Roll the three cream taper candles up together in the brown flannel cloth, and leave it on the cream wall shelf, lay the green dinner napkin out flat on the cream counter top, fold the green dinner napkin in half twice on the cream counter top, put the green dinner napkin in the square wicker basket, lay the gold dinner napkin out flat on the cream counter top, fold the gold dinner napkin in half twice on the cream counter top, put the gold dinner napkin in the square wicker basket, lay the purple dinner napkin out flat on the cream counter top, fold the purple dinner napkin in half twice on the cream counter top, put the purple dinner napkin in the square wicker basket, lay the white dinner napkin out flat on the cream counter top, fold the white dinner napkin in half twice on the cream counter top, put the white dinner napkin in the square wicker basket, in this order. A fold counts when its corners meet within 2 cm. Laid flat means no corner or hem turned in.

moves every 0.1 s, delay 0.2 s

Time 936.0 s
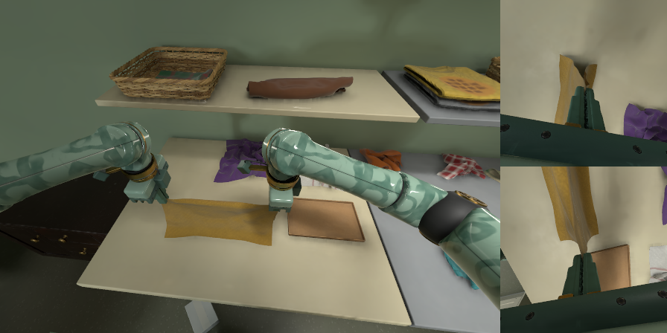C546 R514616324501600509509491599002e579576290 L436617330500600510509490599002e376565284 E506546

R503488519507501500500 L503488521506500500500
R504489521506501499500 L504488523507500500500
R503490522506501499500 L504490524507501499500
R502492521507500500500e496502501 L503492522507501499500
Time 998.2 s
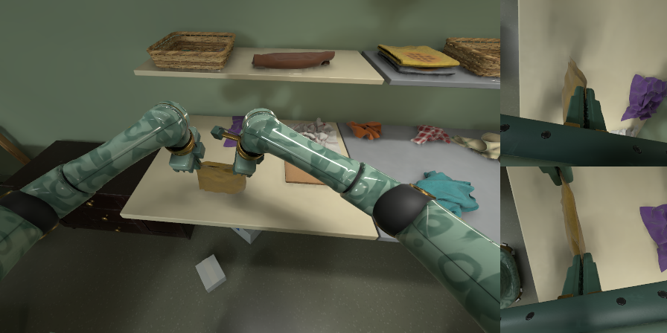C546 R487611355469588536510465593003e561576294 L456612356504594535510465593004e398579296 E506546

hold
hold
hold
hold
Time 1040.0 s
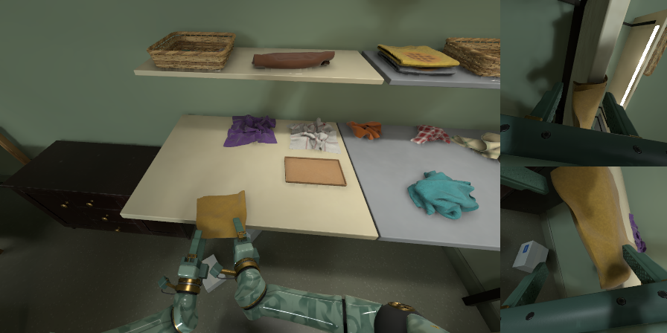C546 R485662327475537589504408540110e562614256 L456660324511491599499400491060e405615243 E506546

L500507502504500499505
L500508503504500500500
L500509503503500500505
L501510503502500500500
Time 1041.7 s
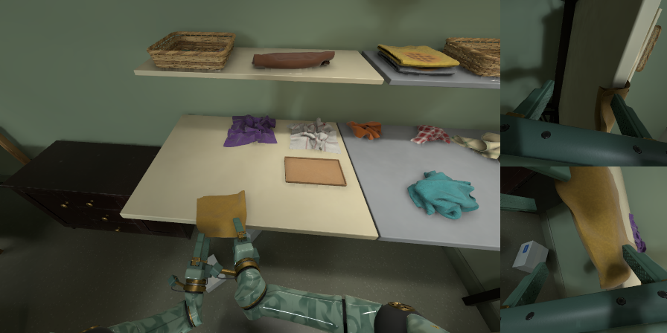C546 R485662327475537589504408540110e562614256 L456670327511476597498403476085e426620250 E506546

L506487491500500500504
L503487495
L501487499501500500503
L500486500
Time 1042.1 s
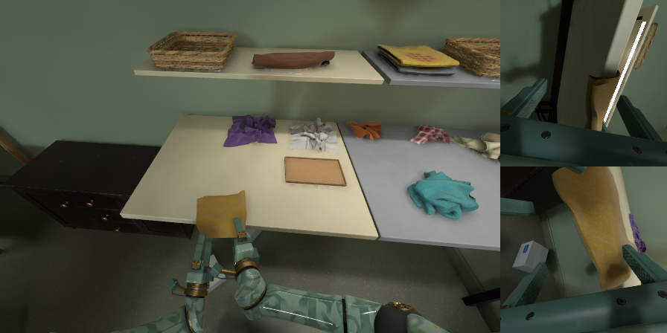C546 R485662327475537589504408540110e562614256 L459665323510477597498403477104e421619246 E506546

L500486500501500500503
L500488501
L500489501
L500491504
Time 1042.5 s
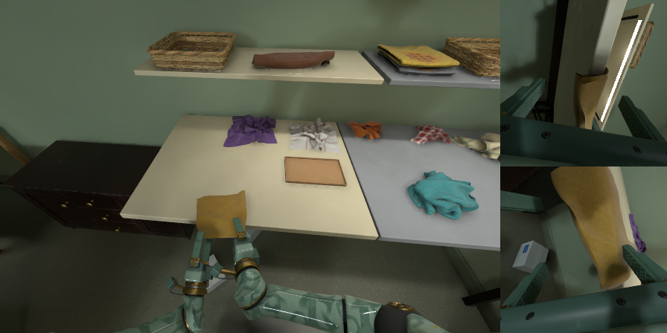C546 R485662327475537589504408540110e562614256 L459660323510476596498403476110e415618244 E506546

L500493508
L501494512501500499500
L502494514502500499500
L502494517
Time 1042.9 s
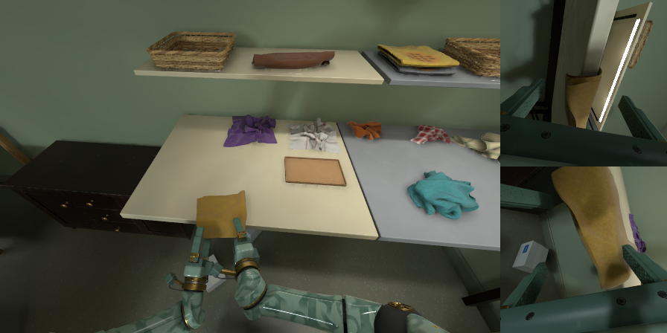C546 R485662327475537589504408540110e562614256 L459656326510475596498403475110e412617245 E506546

L502494519
L502495520
L502495520
L501494517
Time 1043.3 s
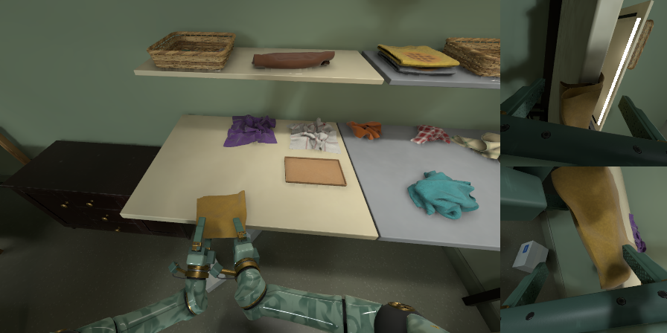C546 R485662327475537589504408540110e562614256 L460654333510474596497404474110e414617249 E506546

L501494511499500500495
L500493505
L500492501500500500493
L500493499
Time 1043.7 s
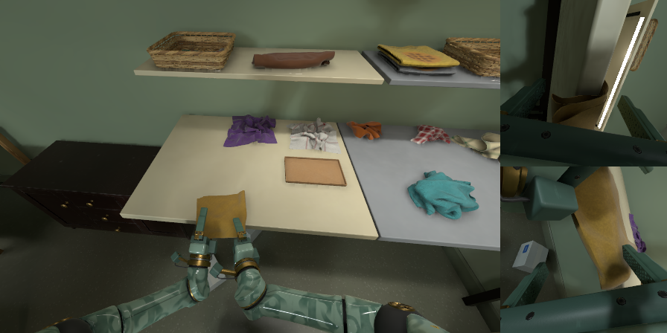C546 R485662327475537589504408540110e562614256 L460651339510474596497403474105e415617253 E506546

L500494498500500500496
L500496496
L499498495501500500496e497498500
L499499493
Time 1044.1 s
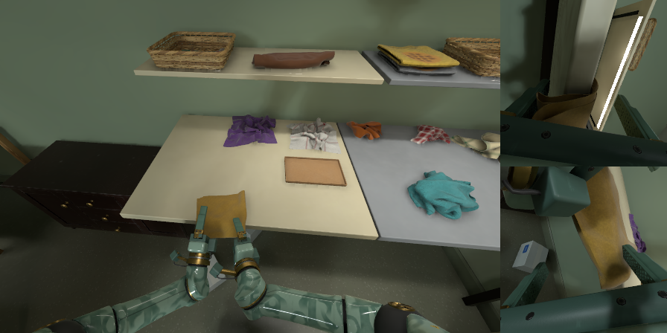C546 R485662327475537589504408540110e562614256 L460649339510475596497403475096e412616252 E506546

L499500492501500500497
L500500491
L500500490501500500496
L499500490
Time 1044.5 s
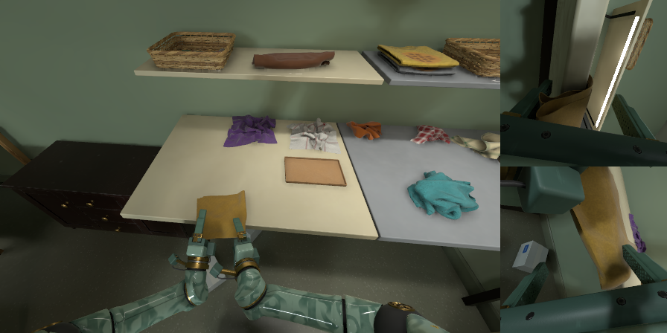C546 R485663327475537589504408540110e561614256 L460649336510473596497404473089e411616252 E506546

L499500491501500500496
L499500491
L499501491500500500495
L499501492
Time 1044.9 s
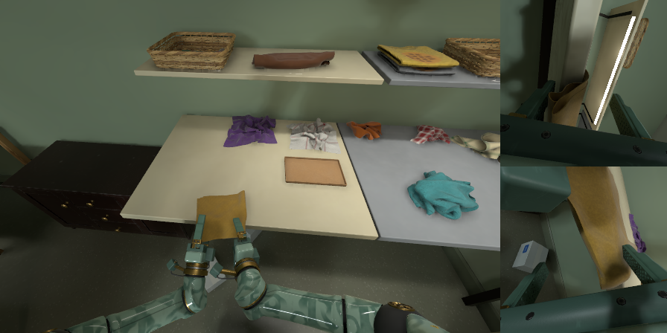C546 R485663327475537589504408540110e562614256 L460649332510472596497404472081e410616249 E506546

L499501492500500500496
L499502492
L499502493500500500496
L500501495
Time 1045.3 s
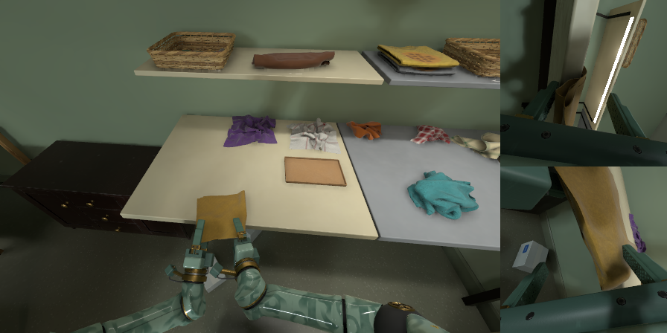C546 R485663327475537589504408540110e561614256 L459649328510473596497404473072e409616247 E506546

L500500496
L500500498
hold
hold
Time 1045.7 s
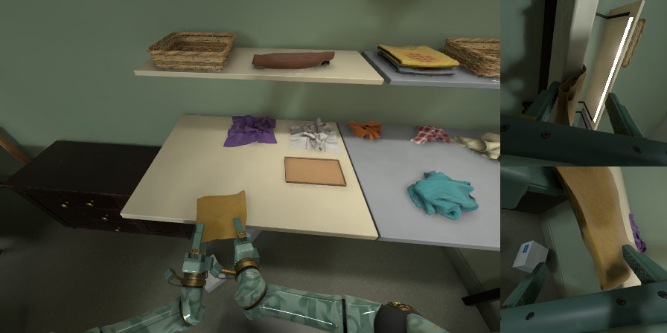C546 R485662327475537589504408540110e561614256 L459650326510473596497404473068e409616245 E506546

L500500499500500500496
L500499498501500500493
L500499497
L500498497501500500497
L499498496
L499498496501500500495
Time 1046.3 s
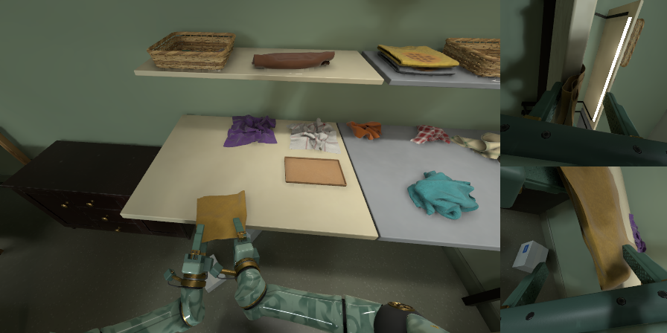C546 R485663327475537589504408540110e561614256 L459650325510472595497404472061e409616245 E506546

L500498497500500500500
L500498498499500500496
L500499498
L500499498499500500495
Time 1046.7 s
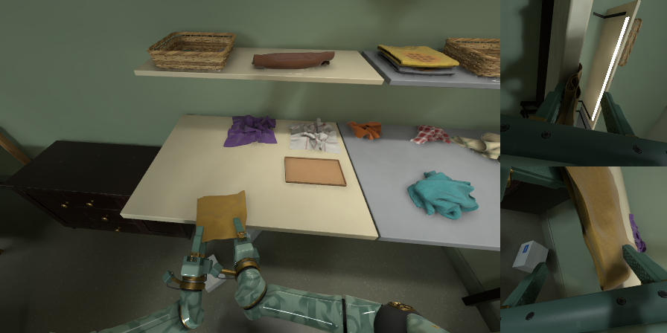C546 R485663327475537589504408540110e562614256 L459649324510471595497404471053e408616244 E506546

L500498498
L500498498499500500496
L500498498
L500498498499500500495
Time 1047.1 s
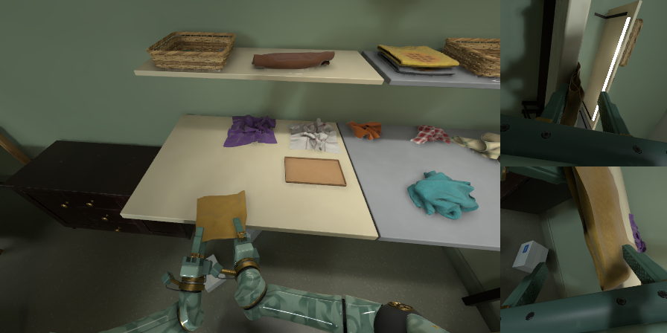C546 R485663327475537589504408540110e561614256 L459648323510473596497404473044e407616243 E506546

L500498499498500501500
L500498499497500501496
L500498499497500500500
L500498499497500500495
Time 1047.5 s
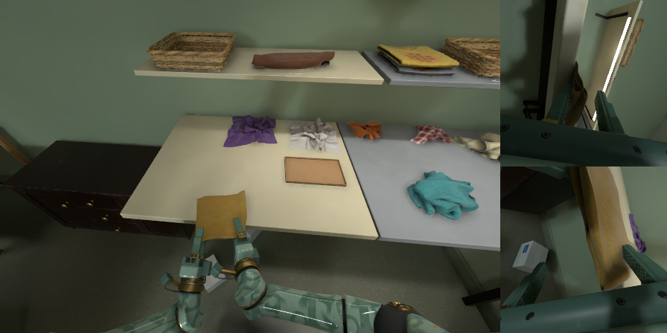C546 R485663327475537589504408540110e561614256 L459648322510475596498403475035e405615242 E506546

L500499500497500500500
L500499500497500500496
L500499500497500500500
hold
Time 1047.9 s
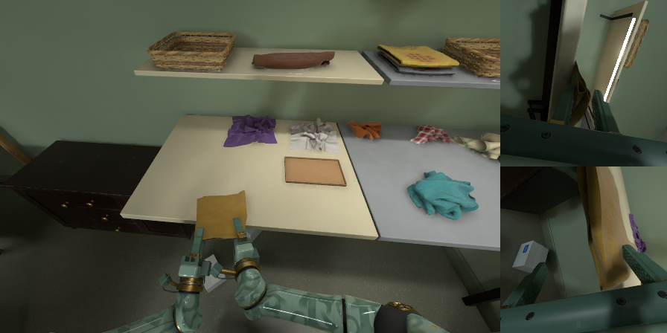C546 R485663327475537589504408540110e561614256 L459647322510479597498402479026e403614242 E506546

L500500499499500500500
hold
L500499500
hold
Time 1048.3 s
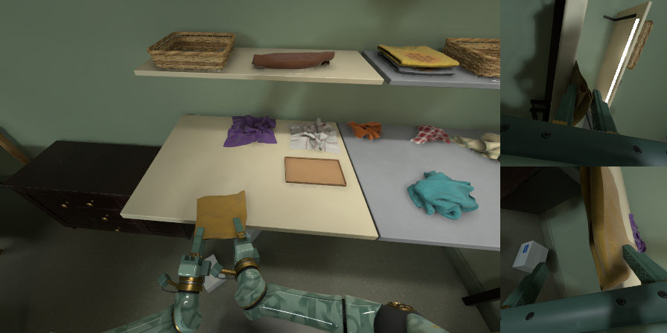C546 R485663327475537589504408540110e561614256 L459647322510482598498402482022e402614241 E506546

L500500500500500500495
L500501500499500501500
L500501500497500501496
L500501500496500500494
L500502501496500500495
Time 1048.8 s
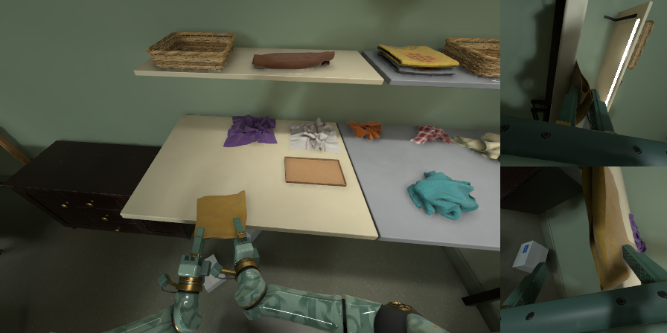C546 R485663327475537589504408540110e561614256 L459647322510483598498401483017e402614241 E506546

L500502501496500500500
L500501501496500500497
L500502500496500501500
L501502500496500501500
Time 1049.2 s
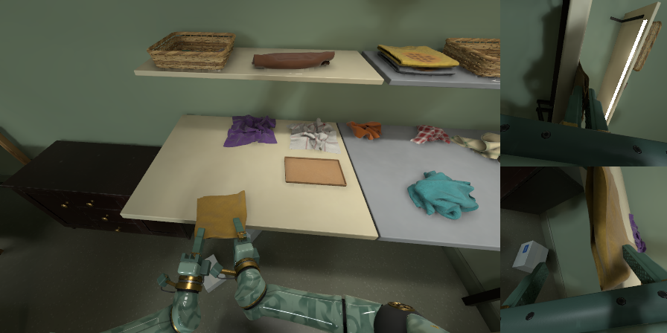C546 R485663327475537589504408540110e561614256 L459648322510489599499401489007e401613241 E506546

L500501500496500500500
L500500500497500500500
L500500500498500500490
hold
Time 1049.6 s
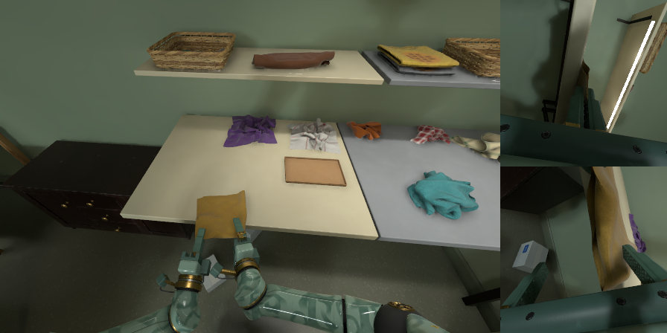C546 R485663327475537589504408540110e561614256 L459649322510495599500400495003e399612241 E506546

L500500500
hold
hold
R500500500501499500500
R500499501502498500500
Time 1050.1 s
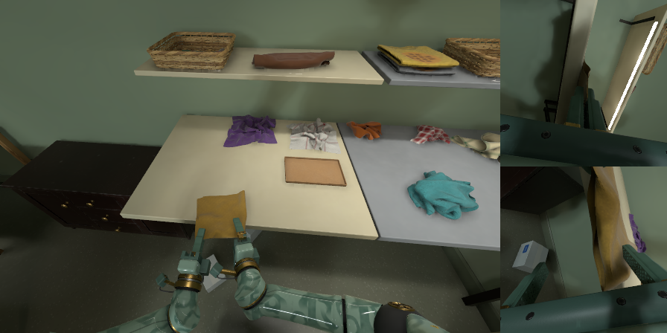C546 R485663327475537589504408540110e561614256 L459649322510497599500400497003e399612240 E506546

R501497501503498501500
R501495501504497501500
R501494501505496501500
R501493501506497501494
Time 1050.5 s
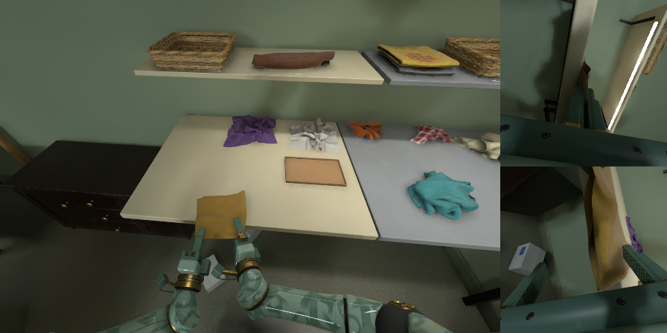C546 R486662327473534590504407536110e562613256 L459649322510497599500400497003e399612240 E506546

R501493501508498500500
R500492501510499500494
R500492500511500499500
R500491500511500499495
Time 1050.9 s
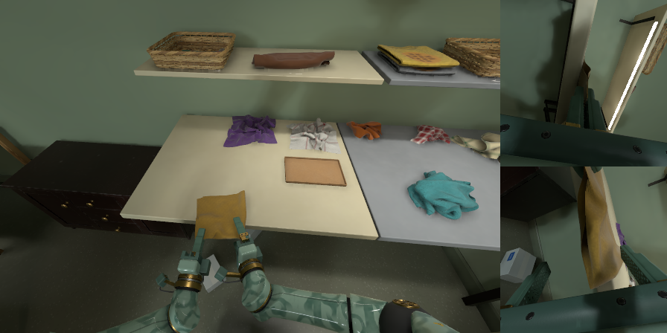C546 R486659328469524592503404526098e564613257 L459649322510497599500400497003e399612240 E506546

R501491500512500499500
R501491500512500499494
R501492499512500499500
R500492499512500499495
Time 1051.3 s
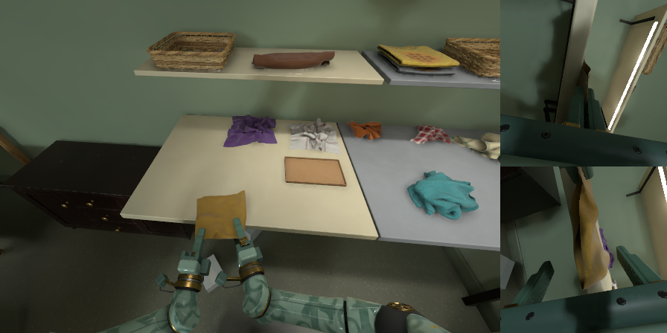C546 R486655328469509595501400509087e562614256 L459649322510497599500400497003e399612240 E506546

R500492499511500499500
R500493499510501500493
R500494498508501500500
R500495497506500499493
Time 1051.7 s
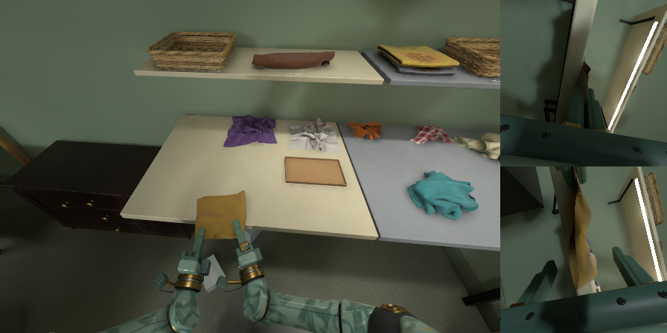C546 R486652327469493595499400493075e559614255 L459649322510497599500400497003e399612240 E506546

R500496497505500499500
R500497497505500500494
R500497497505500500500
R500497497504500500500
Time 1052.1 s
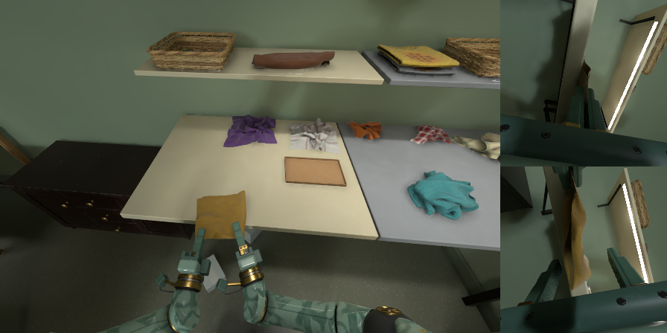C546 R486650326469485594498401483062e557615255 L459649322510497599500400497003e399612240 E506546

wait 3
R500500500500500500494
hold
R500499500
hold
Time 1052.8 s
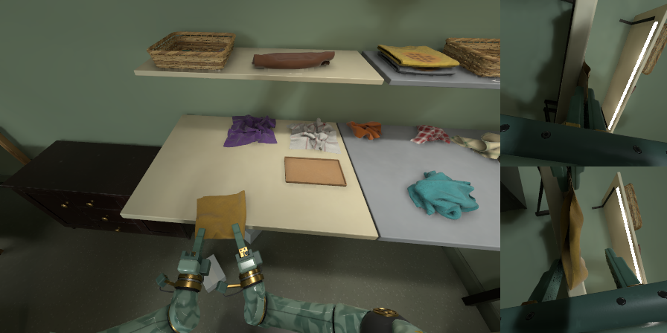C546 R486649326469481593498402479062e555615254 L459649322510497599500400497003e399612240 E506546

hold
hold
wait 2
R501499500500500500495
R500498499
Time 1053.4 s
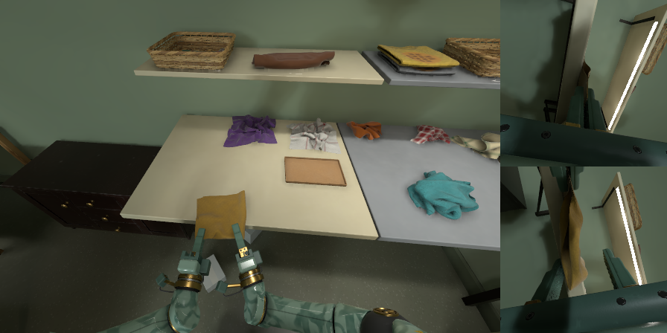C546 R486649326469481593498402479056e556615254 L459649322510497599500400497003e399612240 E506546

R500497499500500500494
R500497499
R500497499500500500495
R500497499
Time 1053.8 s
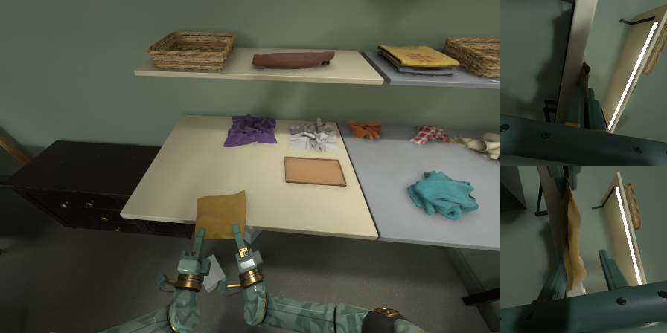C546 R486648325469481593498402479045e556615254 L459649322510497599500400497003e399612240 E506546

R500498499500500500494
R500498500499500500500
R500498499497500500494
R500498499496500500500
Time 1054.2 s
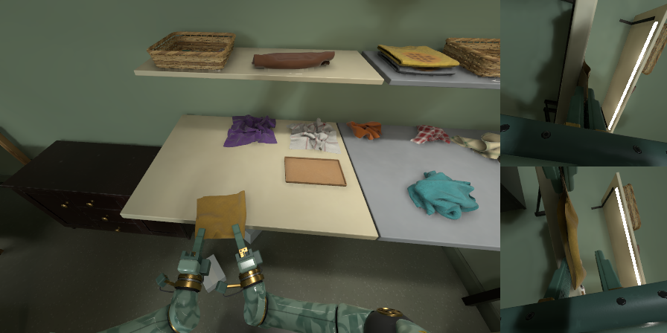C546 R486648325469481593498402480034e557615254 L459649322510497599500400497003e399612240 E506546

R500499499496500500495
R500499500497500500500
hold
hold
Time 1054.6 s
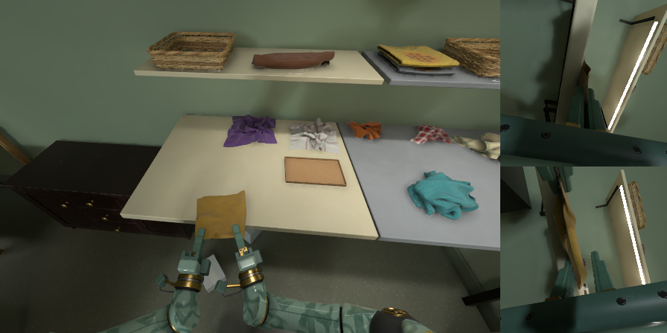C546 R486647325469486594498401485023e560615254 L459649322510497599500400497003e399612240 E506546

R500499499
Re501499503
hold
hold
hold
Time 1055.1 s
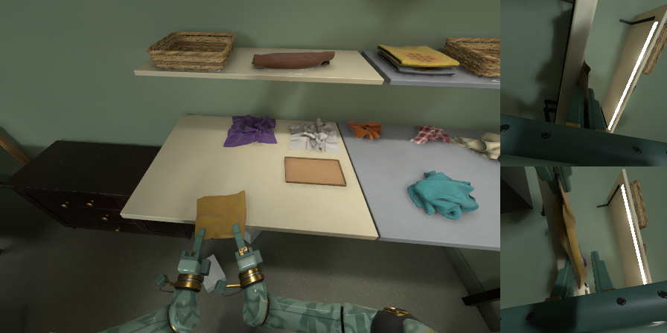C546 R486647325469487594498401486023e560615254 L459649322510497599500400497003e399612240 E506546

R500500500499500500495
R500501500498500501490
R500502500497500501500
R500502500496500500495
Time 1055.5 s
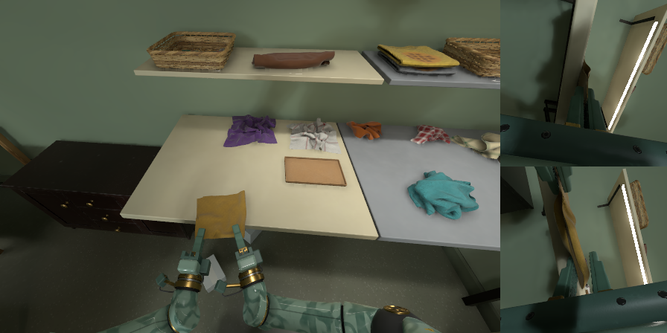C546 R486647325469488594498401487013e560614255 L459649322510497599500400497003e399612240 E506546

R501502501496500500500
R500502501497500500497
R500502500497500500500
R500501500
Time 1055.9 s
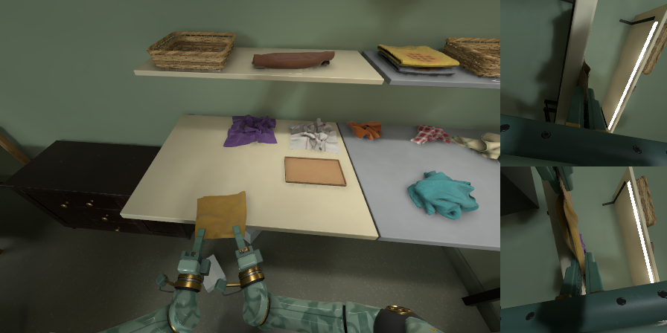C546 R486648325469493595499400492003e561614255 L459649322510497599500400497003e399612240 E506546

R500501500498500500500
R500501500498500501500
R500500500499500501490
hold
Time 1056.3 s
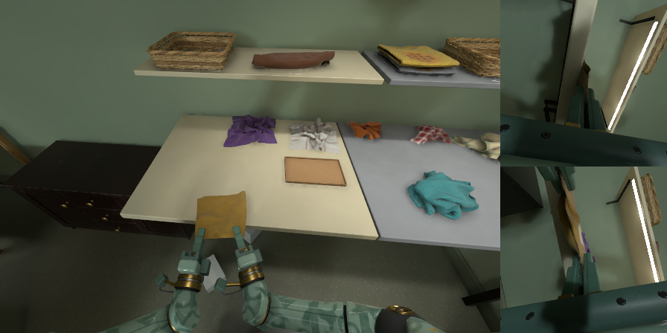C546 R486649325469496595499400496003e562614255 L459649322510497599500400497003e399612240 E506546

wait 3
R501498500497500499500 L500498500497500500500
R501495501493500499500 L500495501494500500500
R501491502491500500500 L500491502492500500500
R500487502491500500500 L500488502491500500500
